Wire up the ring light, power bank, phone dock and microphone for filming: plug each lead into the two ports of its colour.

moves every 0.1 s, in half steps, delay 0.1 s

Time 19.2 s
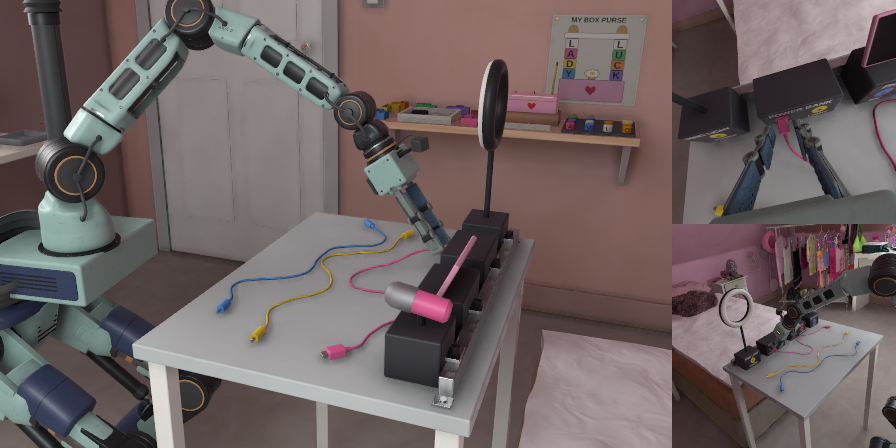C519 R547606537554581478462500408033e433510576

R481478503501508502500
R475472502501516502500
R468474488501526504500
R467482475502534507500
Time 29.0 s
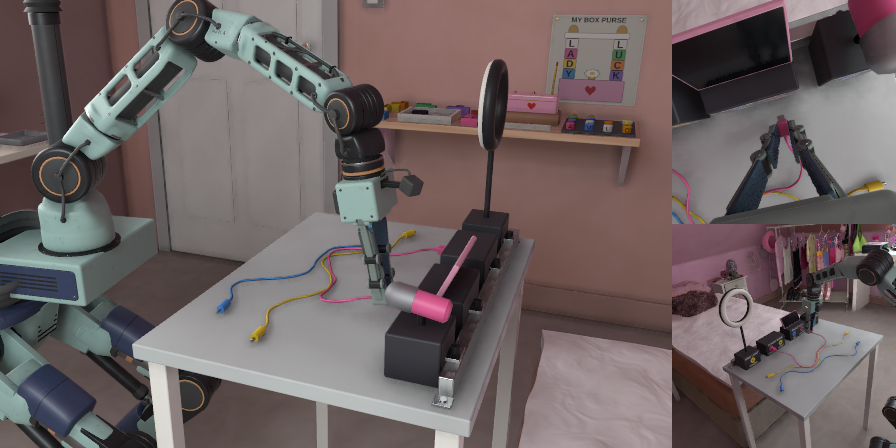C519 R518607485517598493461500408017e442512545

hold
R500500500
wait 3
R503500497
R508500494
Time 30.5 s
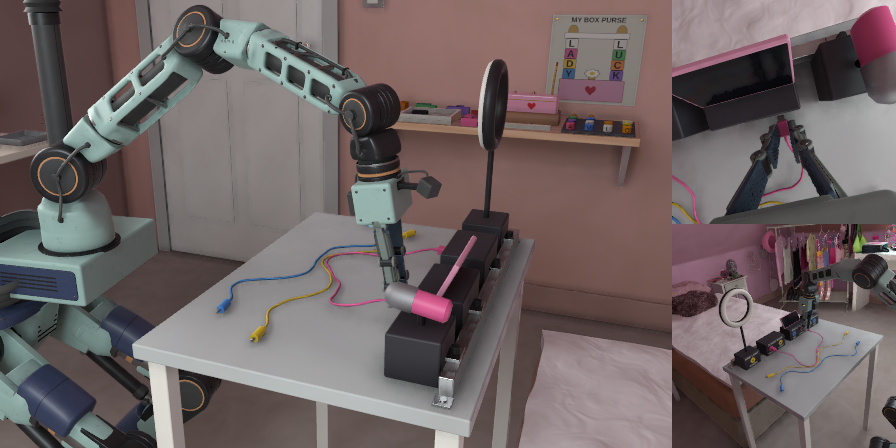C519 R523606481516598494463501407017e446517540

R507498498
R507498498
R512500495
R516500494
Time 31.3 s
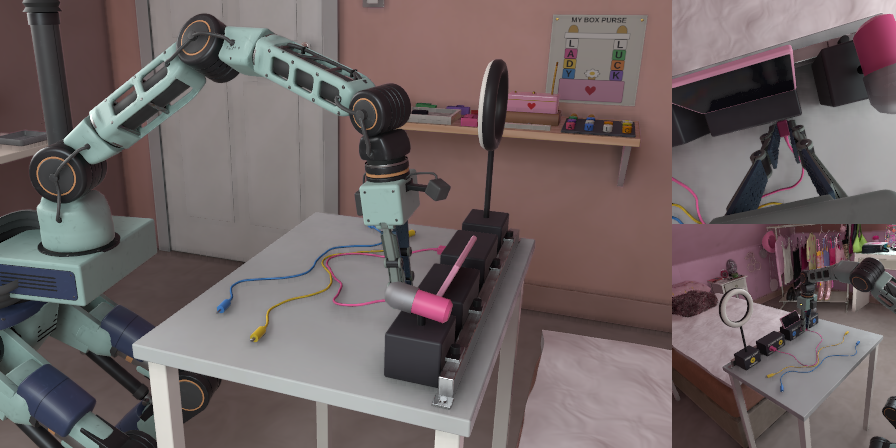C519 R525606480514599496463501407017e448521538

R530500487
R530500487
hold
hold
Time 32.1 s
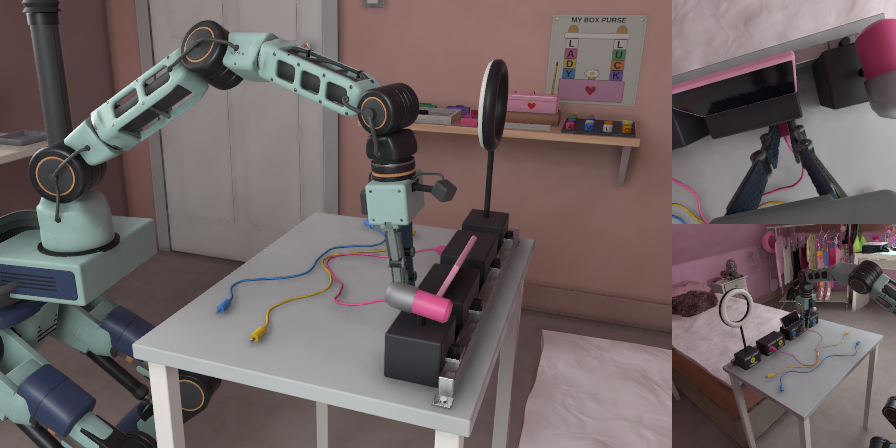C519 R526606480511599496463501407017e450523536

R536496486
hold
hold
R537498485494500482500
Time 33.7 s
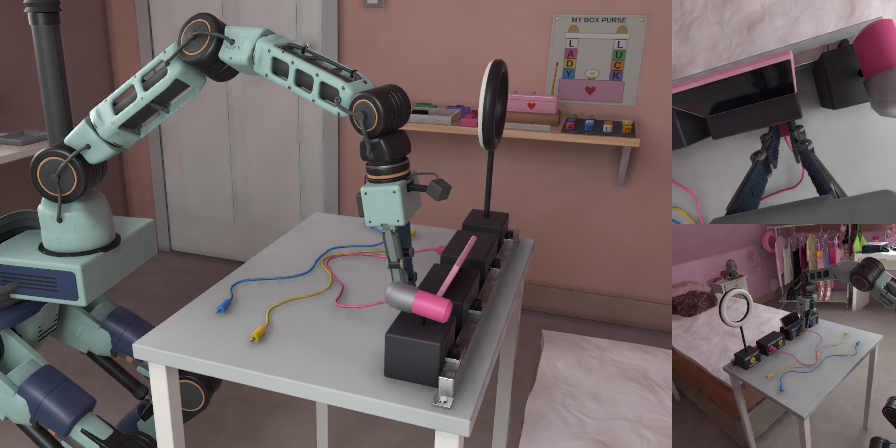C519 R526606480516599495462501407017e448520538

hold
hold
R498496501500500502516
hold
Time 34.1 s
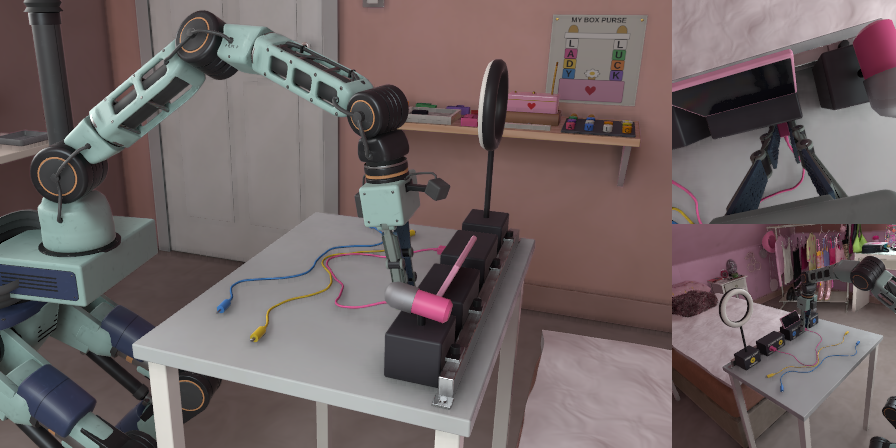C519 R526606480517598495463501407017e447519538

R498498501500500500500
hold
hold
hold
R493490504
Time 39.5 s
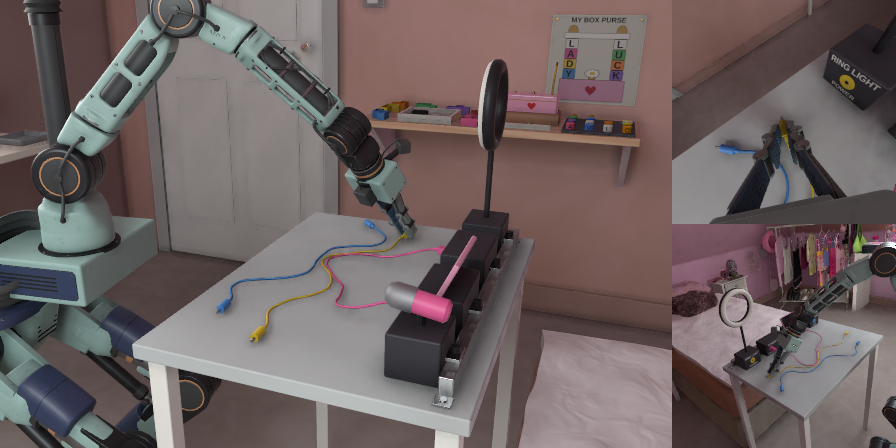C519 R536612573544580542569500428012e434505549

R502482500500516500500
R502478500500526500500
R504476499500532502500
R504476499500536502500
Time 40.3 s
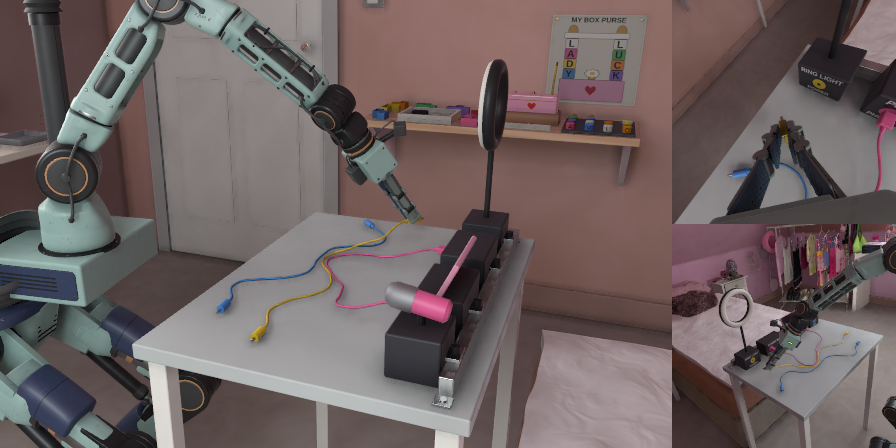C519 R538603573556580522537500407012e425499560

R522498495498538500500e497518569
R523502491500538500500e502526575
R523506491500538500500
R522510493500538500500
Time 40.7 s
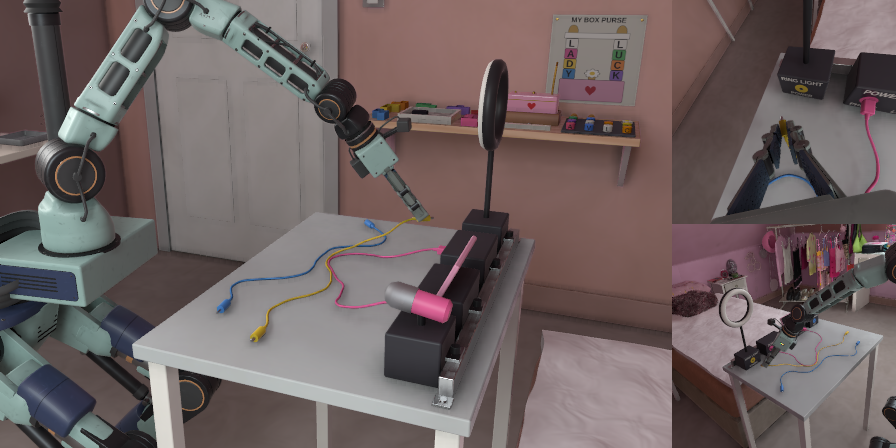C519 R542602572560580506509500400012e424503575

R522512495498538500500
R522512495498538500500
R520510495500536500500
R520508495500532498500
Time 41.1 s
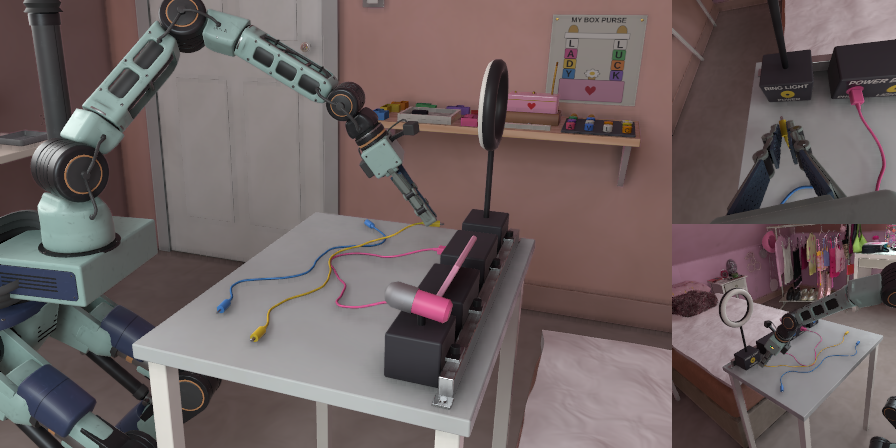C519 R547605570559580489481500402012e426513593

R517506496500526498500
R513502497500518500500
R509500496500508500500
hold
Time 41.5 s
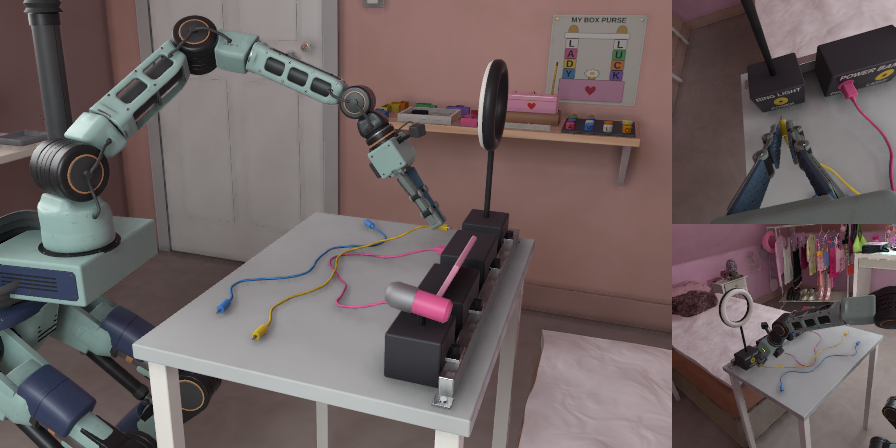C519 R551606570555580478462500407012e429524602

hold
hold
hold
hold
R505500497
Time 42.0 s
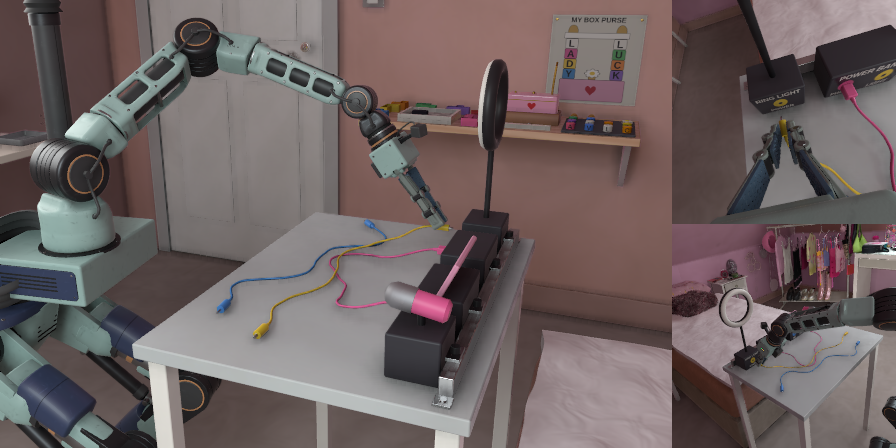C519 R551606569555580477462500408012e429524602

R510500494500502500500
R513500491
R513500491
R513500491
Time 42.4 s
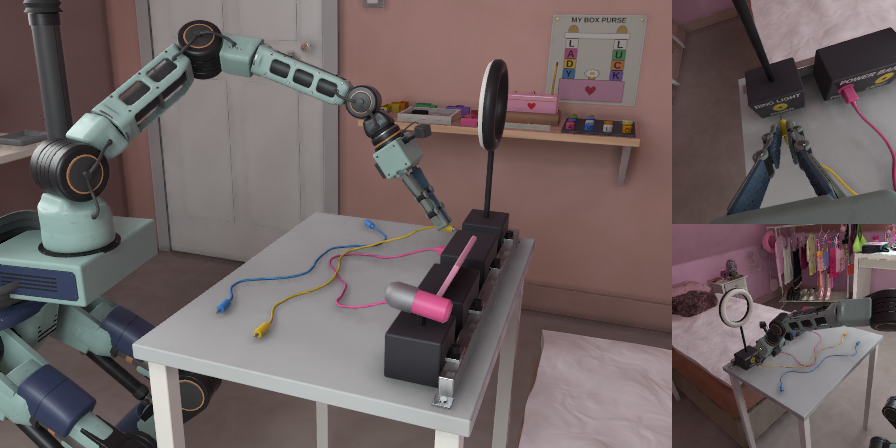C519 R553606568555580477461500408012e431526601

R515500491
R514498493
R509500496
R507500498
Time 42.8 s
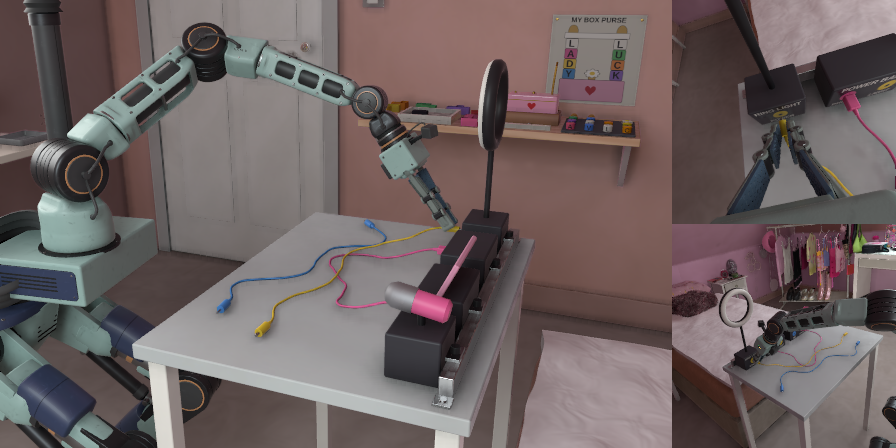C519 R556606566555580477461500408012e433527600

R507500498
R507500498
R507500496
R512500495499500498500
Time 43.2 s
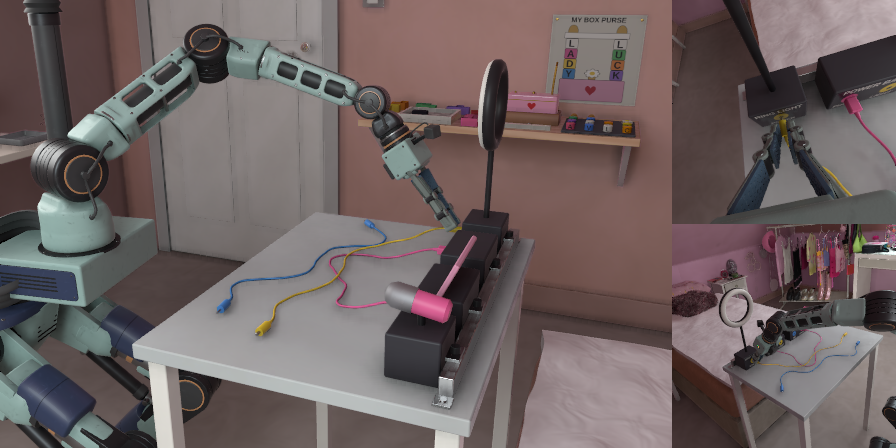C519 R557606566555580477461500408012e435527599

R516500494
R520498493499500496500
R523498489498500493500
R528498488496500491500
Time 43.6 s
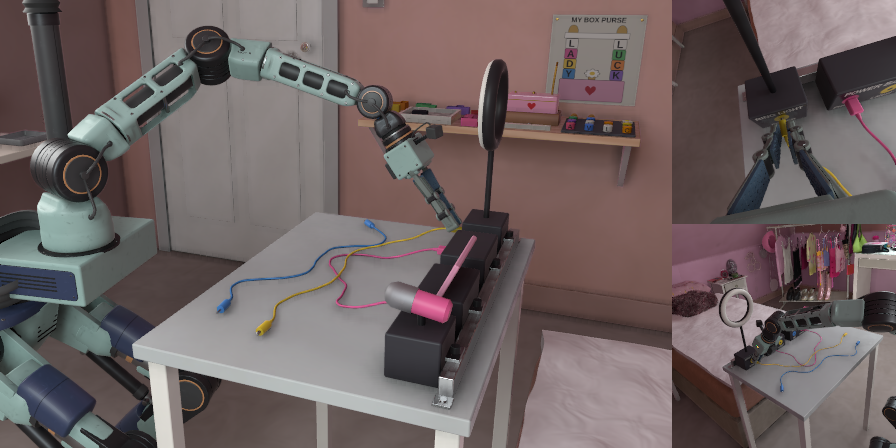C519 R558606566554581477461500408012e436528598

R531498485497500489500
R533498486
hold
hold
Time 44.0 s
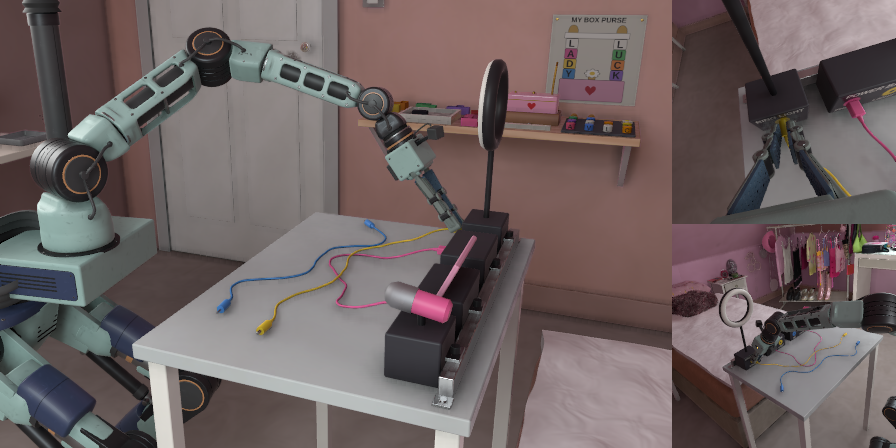C519 R559606565555580476461500408012e436529599

R517498492499498496500
R510498494500498500500
R503498497500500500500
R498498500
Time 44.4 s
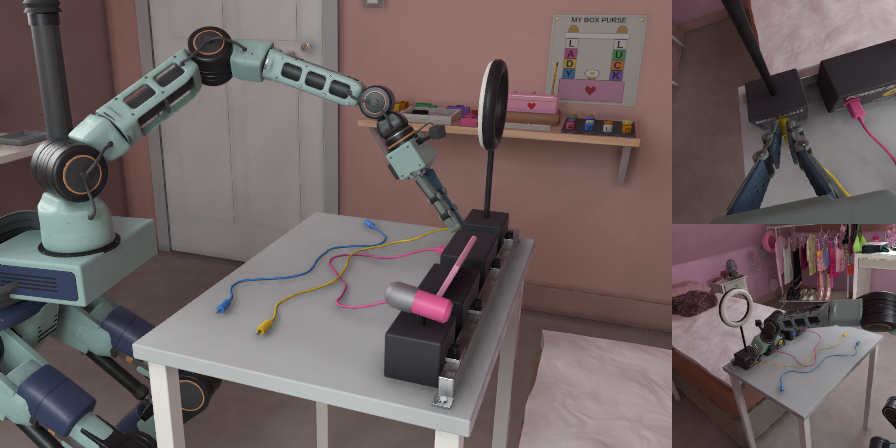C519 R559606565554581477461500408012e437529598

Re496502509
hold
R498498500500500500500
hold
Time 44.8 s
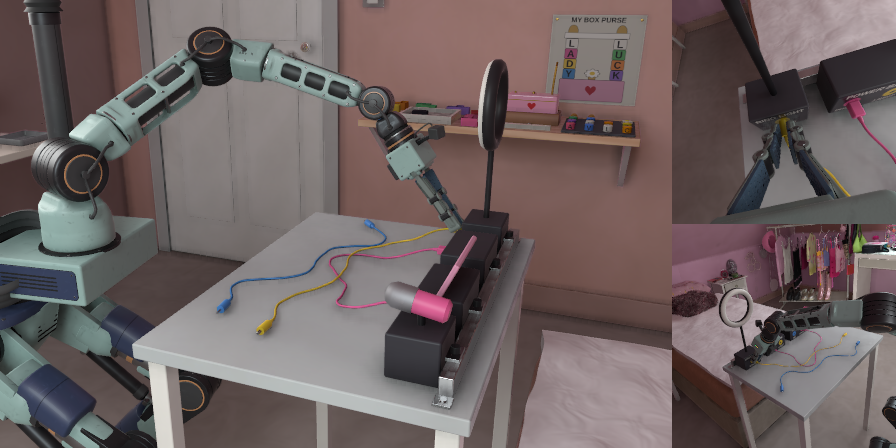C519 R559606565555580477461500408012e436529599

R498498500500500500516
hold
hold
hold
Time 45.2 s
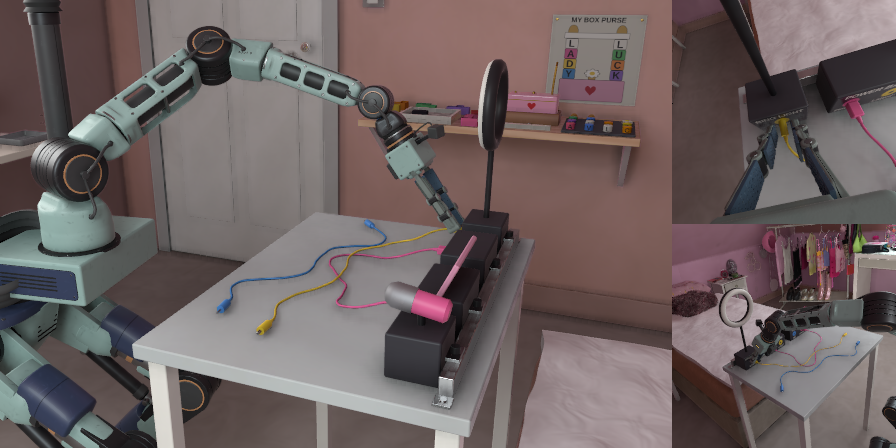C519 R559606565555580477461500408028e436528598

hold
hold
R491490504
R478478505500502500500
R458468494500508500500
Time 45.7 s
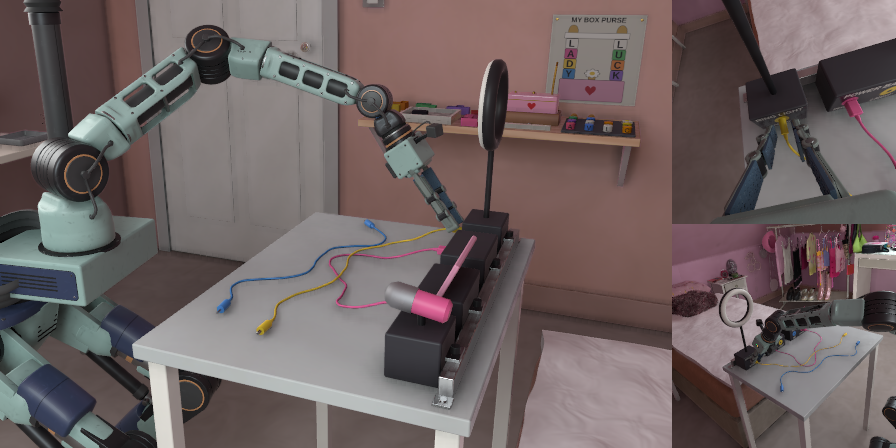C519 R557604566555580477461500408028e435528599

R442468477500516500500
R430474458500526500500
R425484438500532502500
R426494426501536502500e473502524
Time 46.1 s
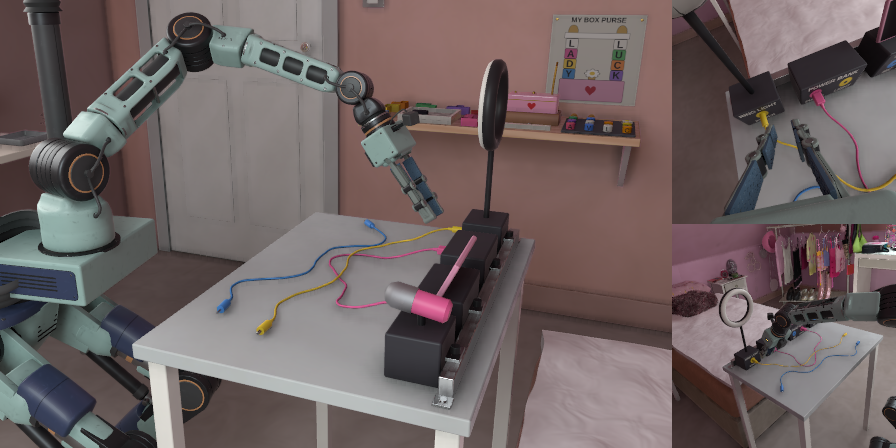C519 R544598559551580469448500414028e426522602

R431500423501538502500e482512524
R431504423500540502500
R429502420500540502500
R431502421500538502500
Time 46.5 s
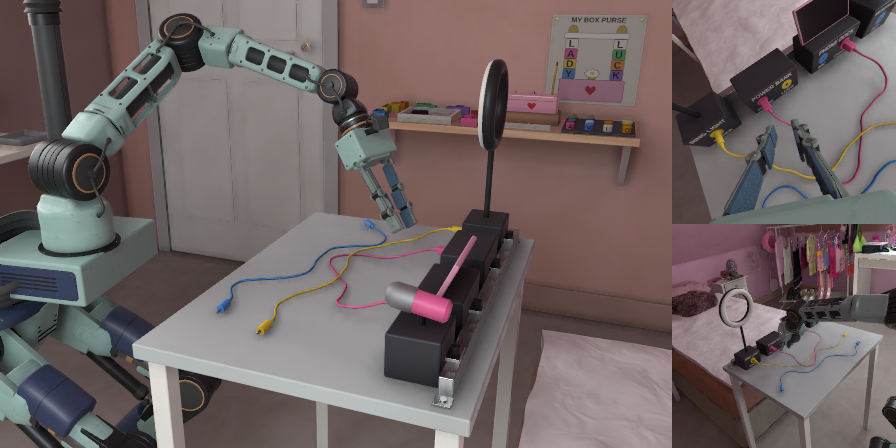C519 R529598542540581457427501432028e421522607

R433504421500538502500
R433502421500538502500
R431502421500538502500
R431502421500538502500e518520502
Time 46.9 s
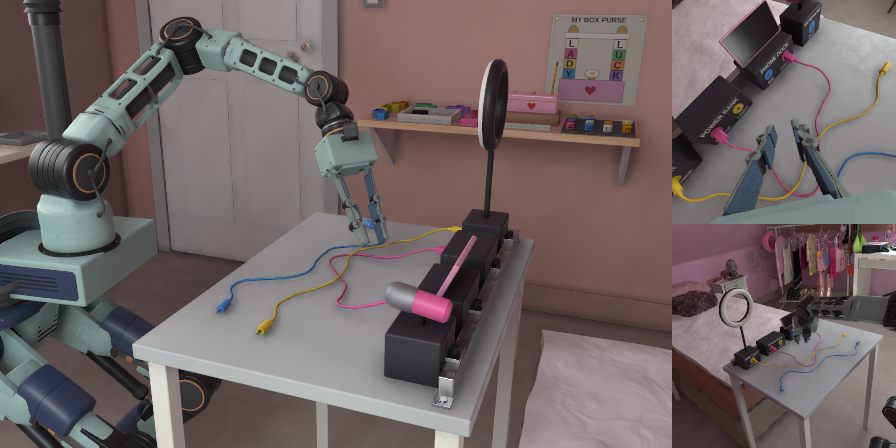C519 R514599525527581448411501455028e421524608

R433502421500538502500e523520500
R433502421500538500500e527516492
R434502419500536500500e530514487
R434504419500536502500
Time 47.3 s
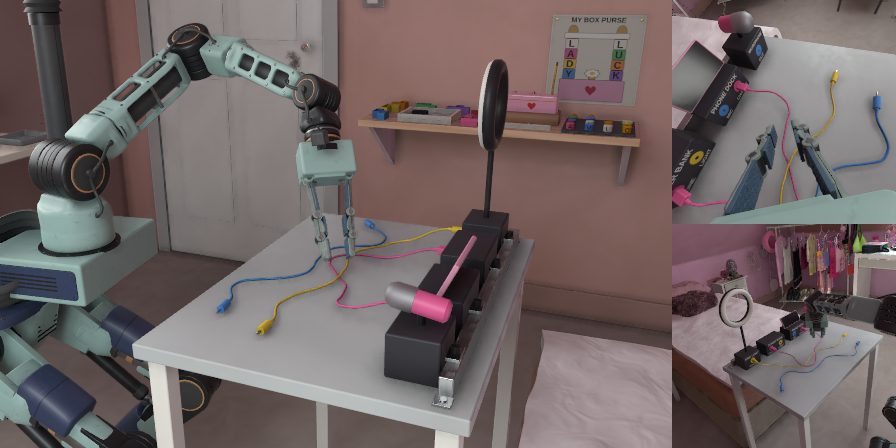C519 R499599508511582443402501482028e426527607

R432506419500538502500
R435510424500538500500
R438512427500538500500
R447516433500538500500
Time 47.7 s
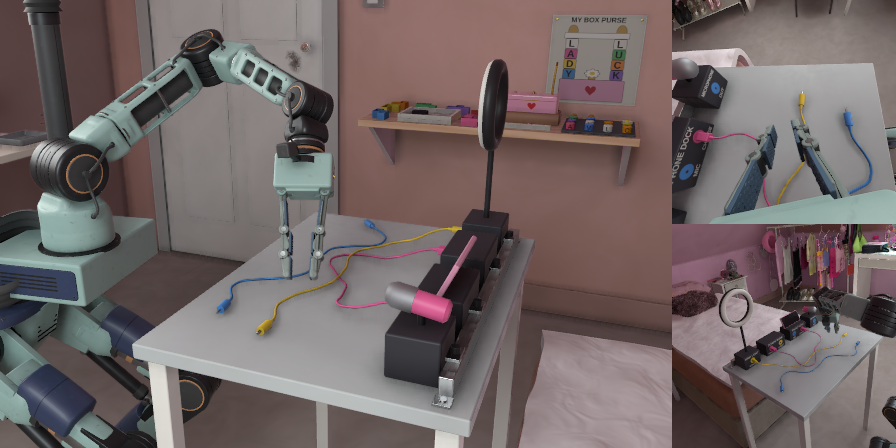C519 R484601491495582443401500510028e434530602

R458520444500534500500
R469520459500530500500
R478518474500524500500
R489510487500516500500
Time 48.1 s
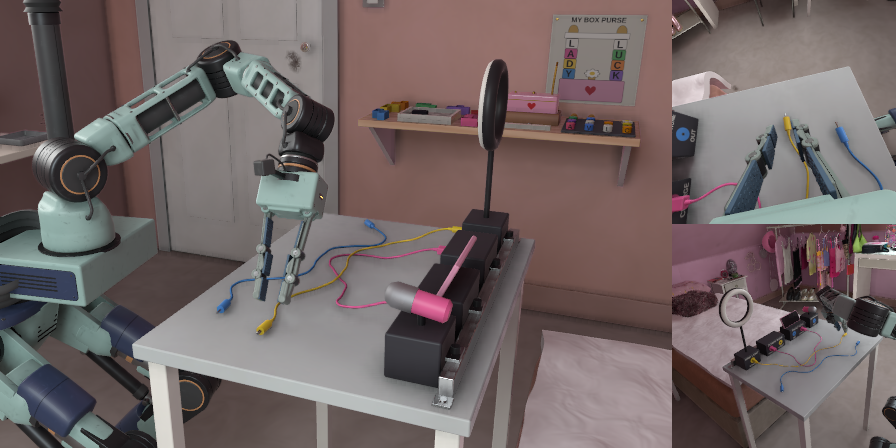C519 R475605480481582446406500534028e444534594

R495504495500508500500
hold
hold
hold
R500506498500502502500
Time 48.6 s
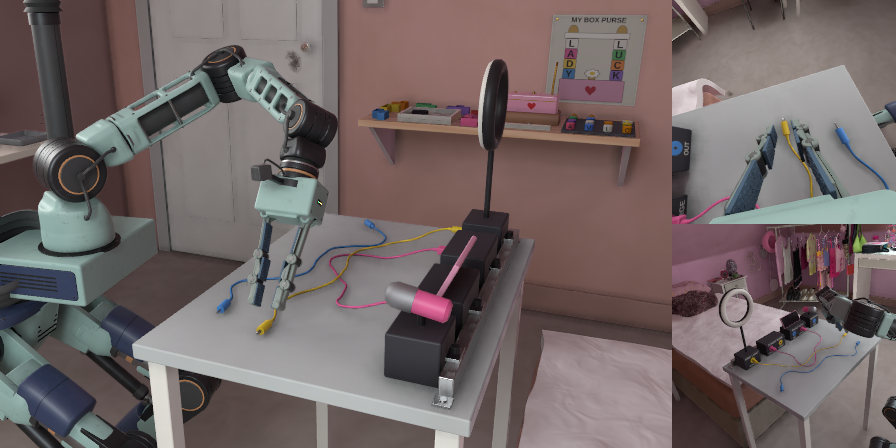C519 R474606479478582447408500539028e446537592

R501512496e509516498
R499520496e509516498
R497524495e509514498
R499524496
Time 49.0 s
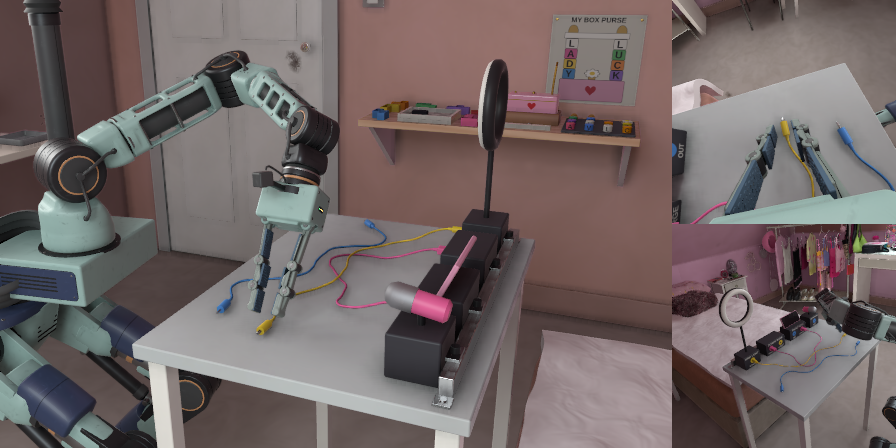C519 R474609478476582448408500540028e448539591

R499520496
R499512498
hold
R500502500
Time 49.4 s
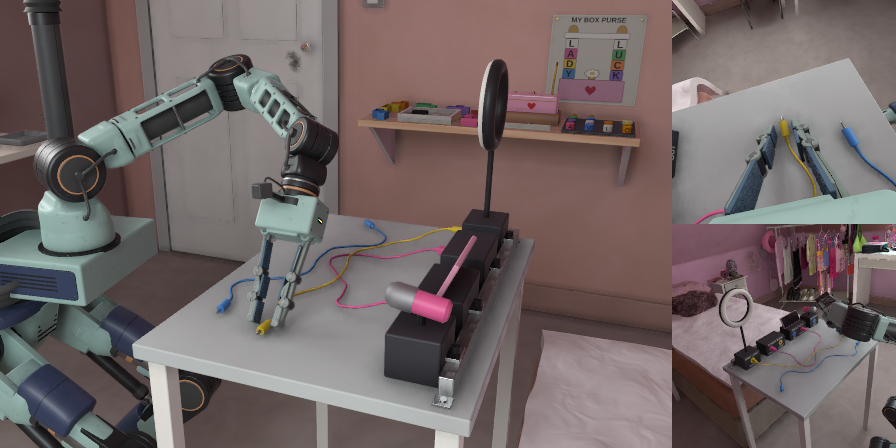C519 R474613477477582448408500540028e449541591

R500502500500502500472
R500500500
R500500500500500500500
hold
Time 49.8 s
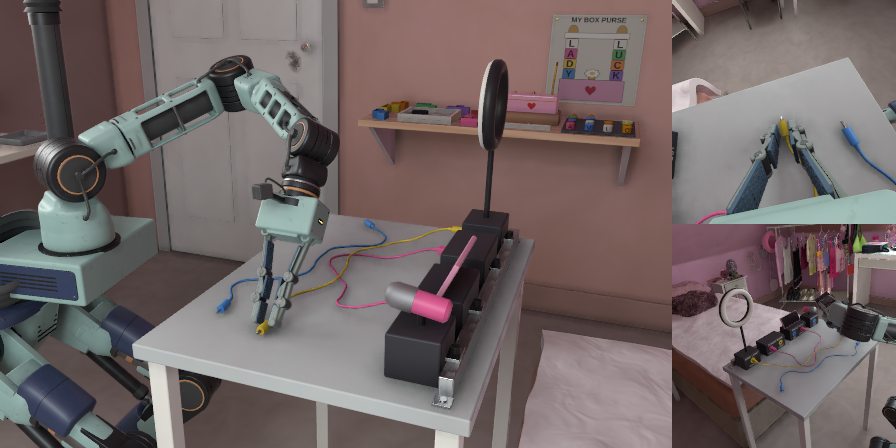C519 R474613477476582448409500541013e449541591

hold
hold
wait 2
R501490502
R503480503500498500500
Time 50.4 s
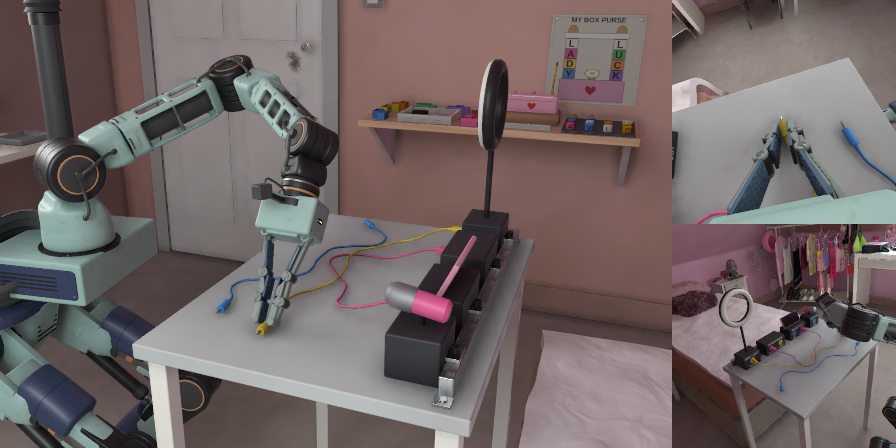C519 R474613477476582448409500541012e449541591

R505466505500492500500
R510454511500484500500
R521454522500476500500
R535460534500468500500
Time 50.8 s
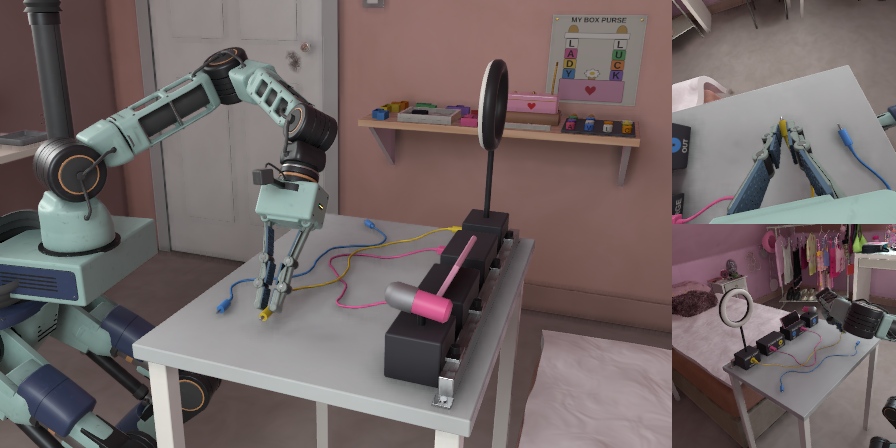C519 R475606478480582446406500535012e446536592

R541472541500464502500
R545482544500462500500
R548490545500462500500
R548496545500462500500
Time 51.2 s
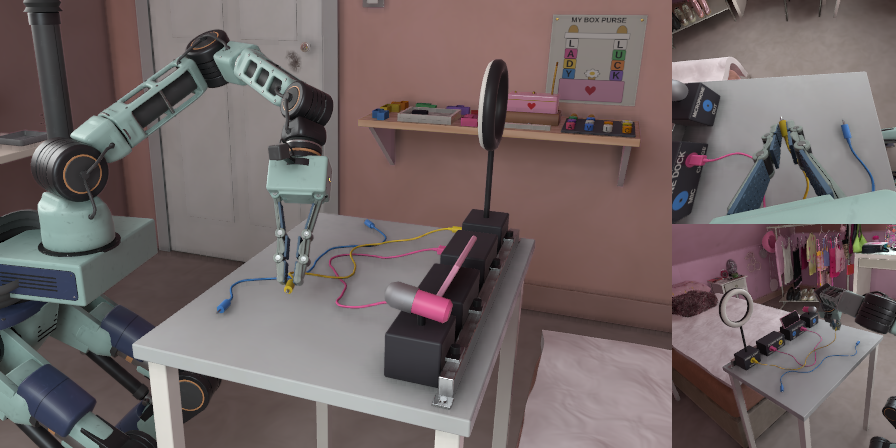C519 R484599487494582443400500510012e437529598

R548500547500462500500e466476514
R548500547500462498500e465474510
R548500545500462498500e469470500
R547502543500462500500
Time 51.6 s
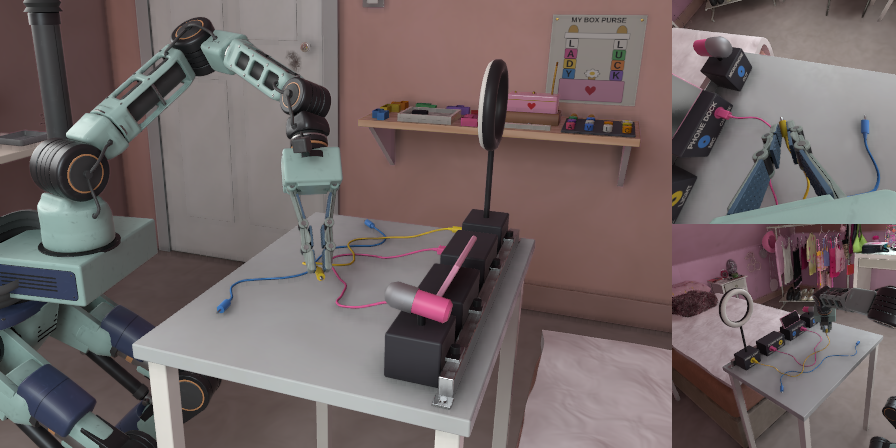C519 R494599497511582443402500481012e429523601

R548502545502462500500
R548502545502462500500
R548500545500462498500
R548500545500462498500
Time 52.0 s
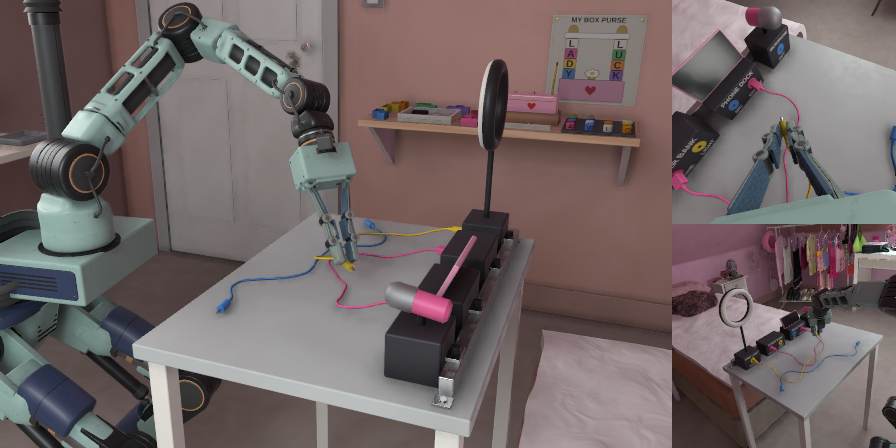C519 R505599507526582449411499454012e424516599

R549502543500462500500
R549502541502462500500
R549504543502464499500
R549508541502462499500
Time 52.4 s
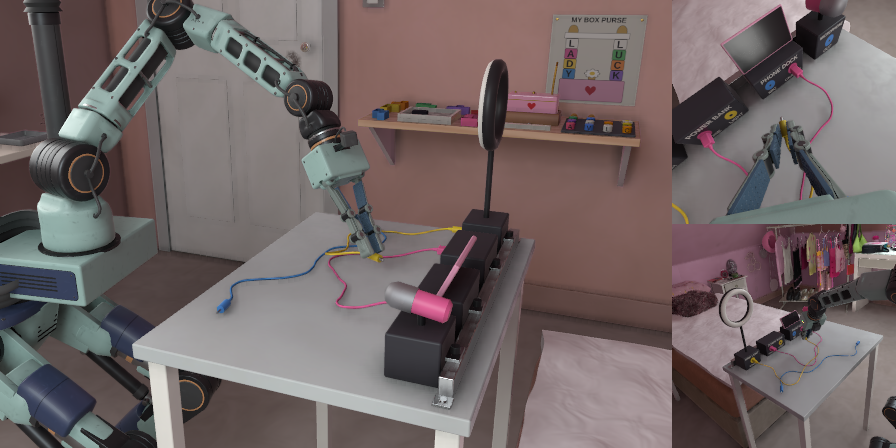C519 R516599516539582458428499431012e421509592

R548514539500462500500
R545518536500464500500
R539524526502468499500
R533526515502474499500
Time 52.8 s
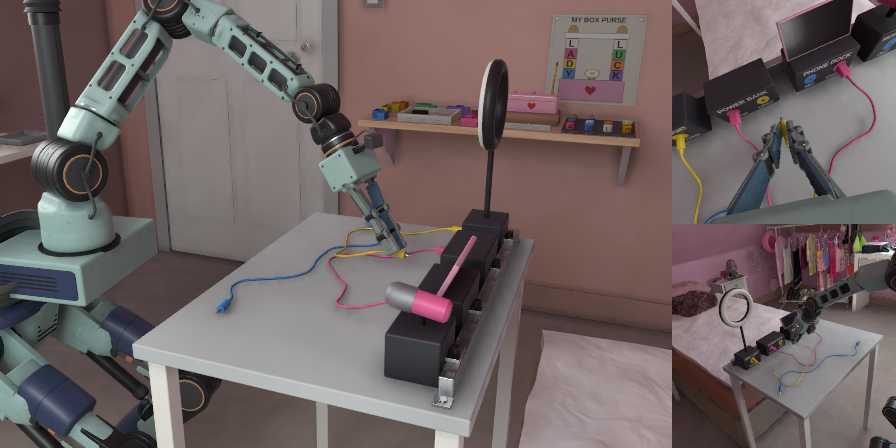C519 R526602525549582470449499414012e422504582

R528518503500482500500
R521508499500492500500
R511504497
R505502497
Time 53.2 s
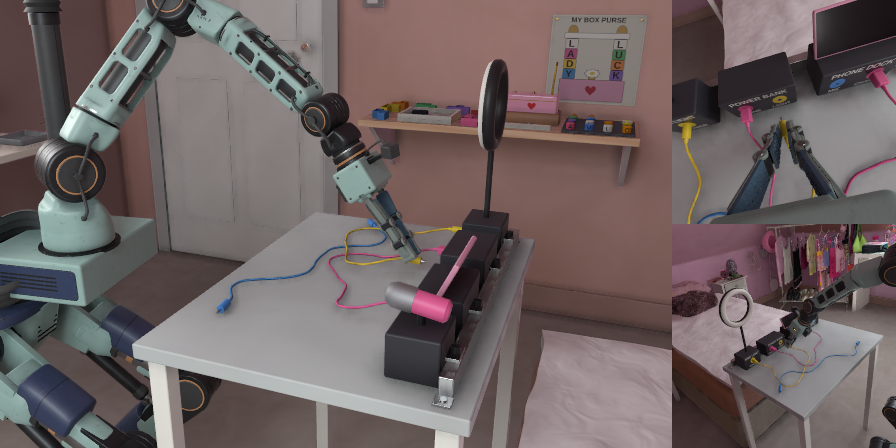C519 R533606526553582478462500408012e427504573

hold
R500500500
hold
R500500500500498500500
hold
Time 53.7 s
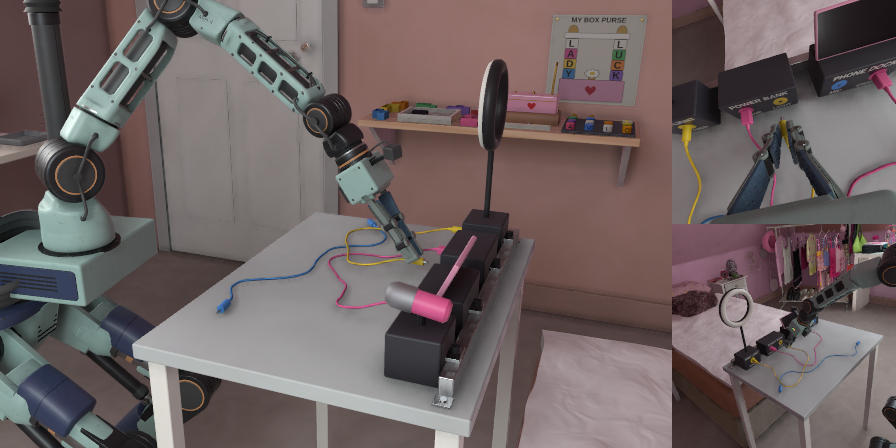C519 R533606526553582478462500408012e427504573

hold
R505498497
R508498494
R513498491
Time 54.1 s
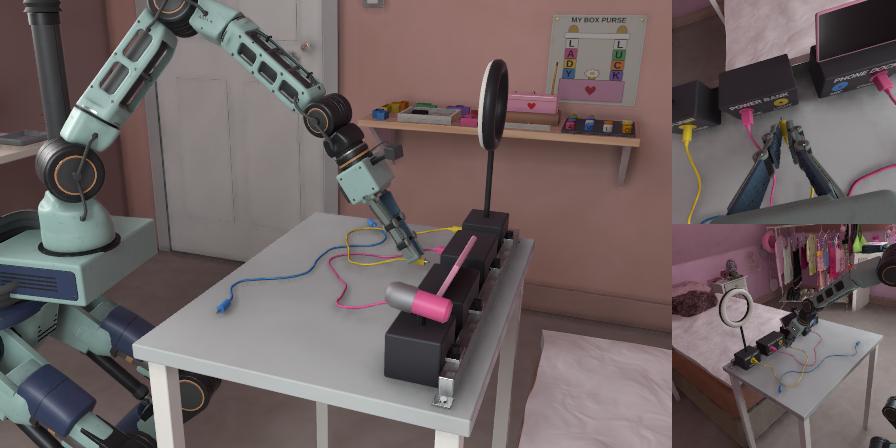C519 R534606525553582478462500407012e427504572

R515496489
R515496489
R515498489e513512499
R515498491e512512501
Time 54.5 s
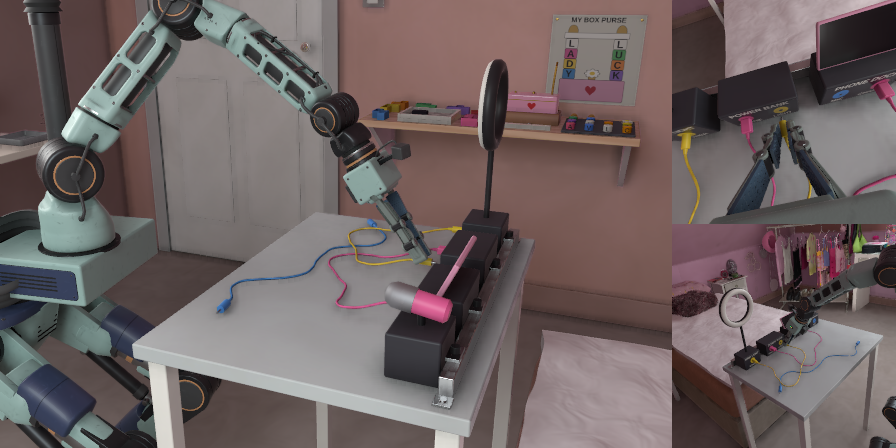C519 R537606523553582479462500407012e430505571

R512500495
R509500496
R507500498
R507500498
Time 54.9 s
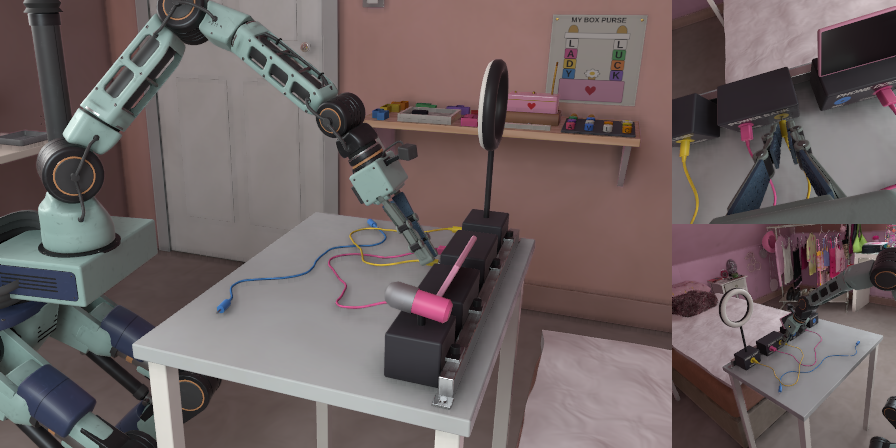C519 R539606522553582478462500407012e432507571

R507498498
R511498497
R516498494
R518498492499500496500
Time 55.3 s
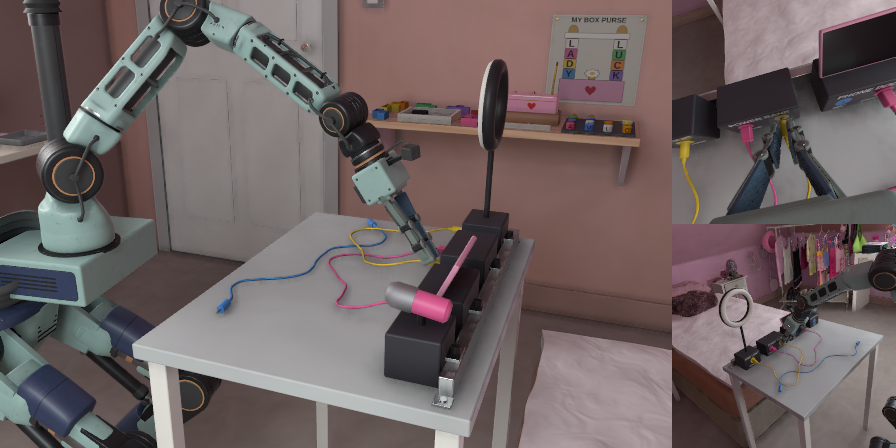C519 R540606522552583479462500407012e433508571

R523498491498498493500
R527498490496498491500
R532498489496500491500
R532496489
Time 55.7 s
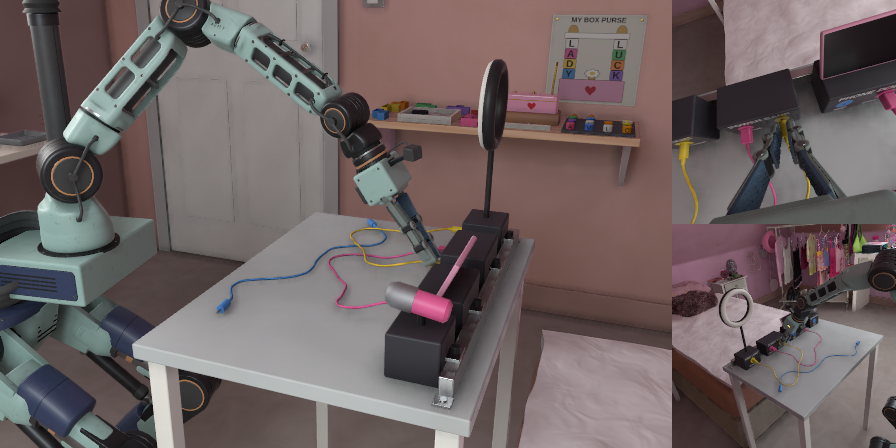C519 R541606521552583479463500407012e434508570

R528496488496500491500
R525496490
hold
hold
R518496494499500496500
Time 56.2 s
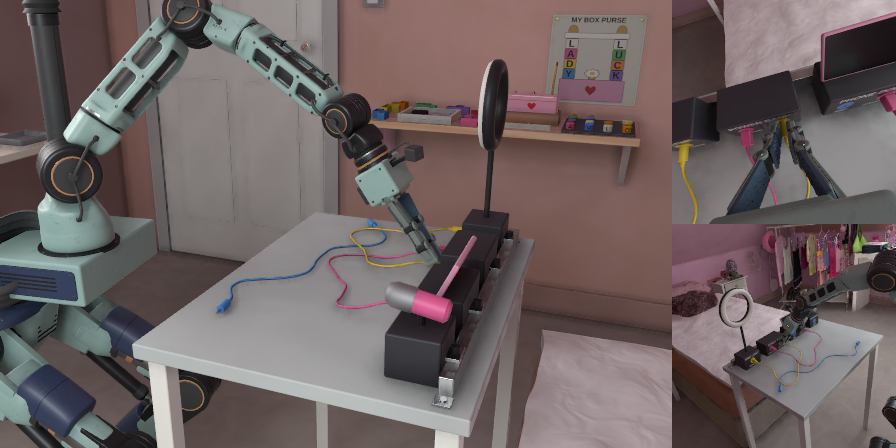C519 R541606521553582479463500407012e434509571

R509496496500500500500
R502496499500500500500
R498496501
R496496501
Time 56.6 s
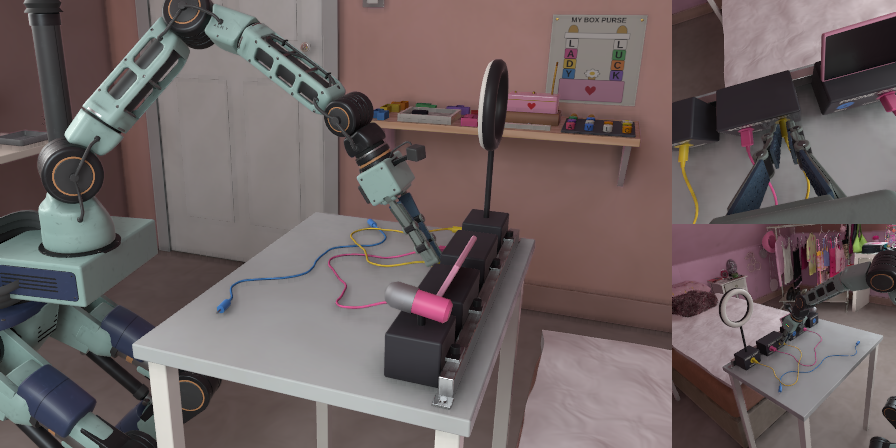C519 R542606521551583479463500407012e434509571

hold
hold
R496496501500500500516
hold
hold
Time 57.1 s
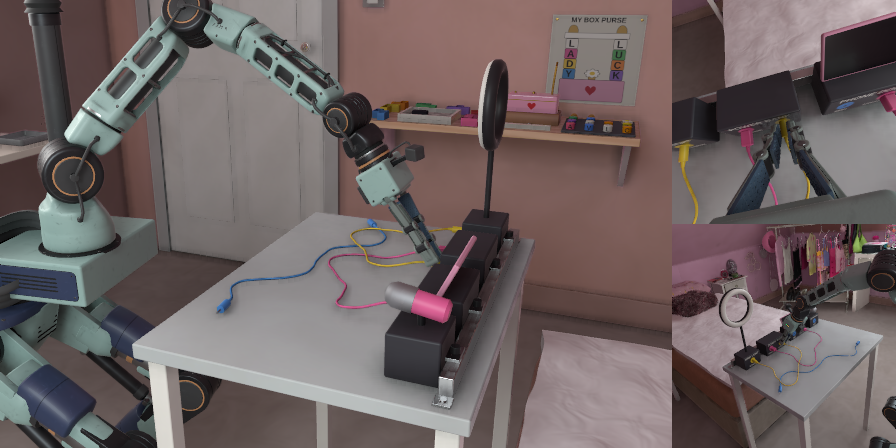C519 R541606521552583479463500407013e434508570

hold
R500502500
hold
hold
hold
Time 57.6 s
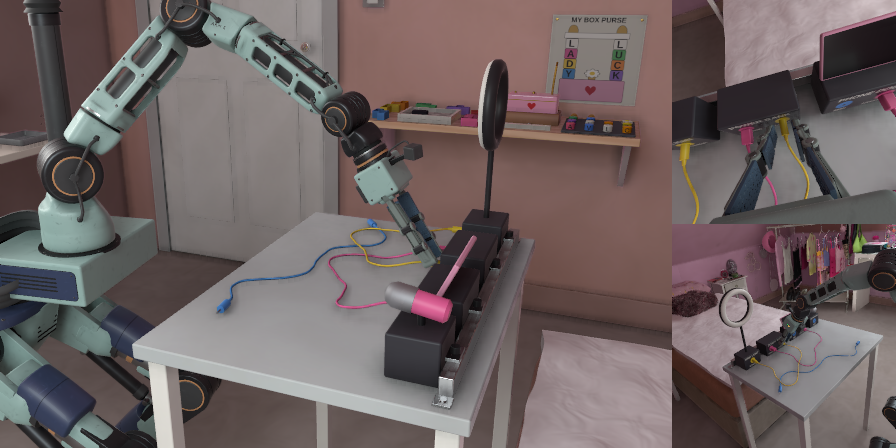C519 R541605521552583479463500407028e433508571

R498496501
R493490504
R484482506500492500500
R479478511502484500500
R475478516502476500500
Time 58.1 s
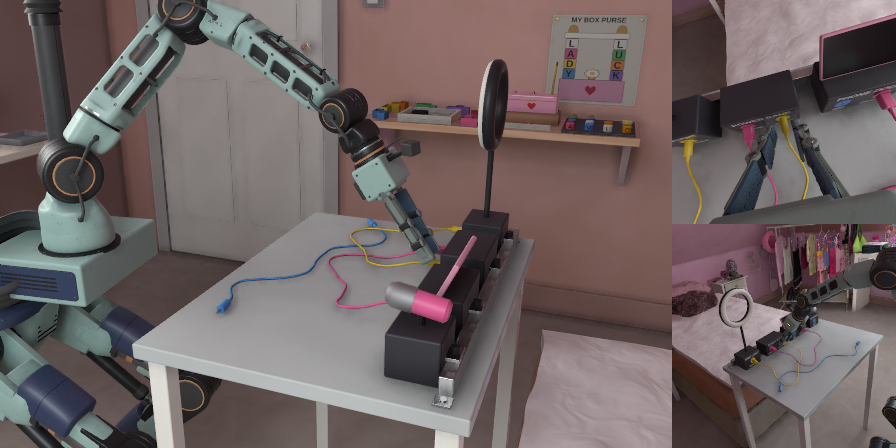C519 R539603522553583480465500406028e431506570

R477482527500468502500
R480486532500464500500
R481490536500462500500
R482492537500462500500
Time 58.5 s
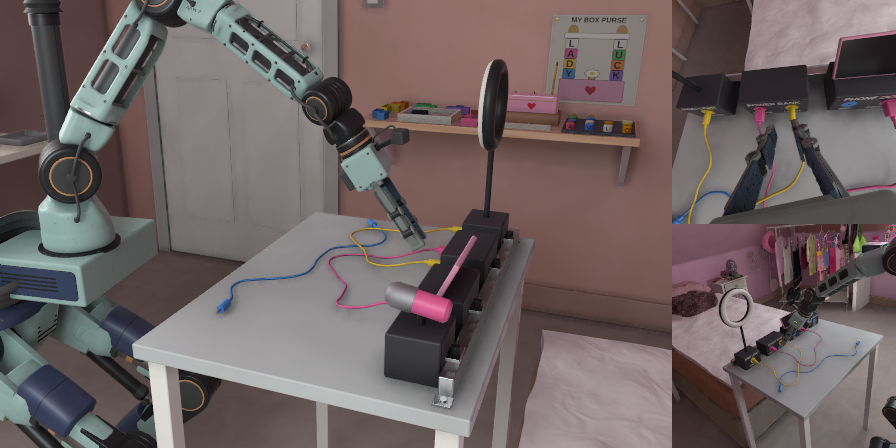C519 R534599528555583492486500401028e423498561

R486494540502462500500
R486498540502464500500e491492477
R488500540500464500500
R490498541500464500500
